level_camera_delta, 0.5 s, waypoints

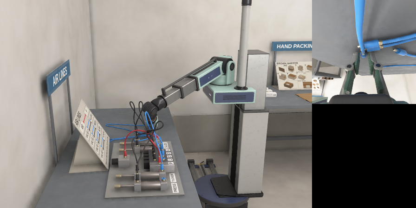R -24 747 1919, 7 82 57, -99 0 13, 20. Base. Camera 1591, 0 28 96, 100 1 0

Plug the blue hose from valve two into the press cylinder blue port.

R500500500500500500480 B500500500
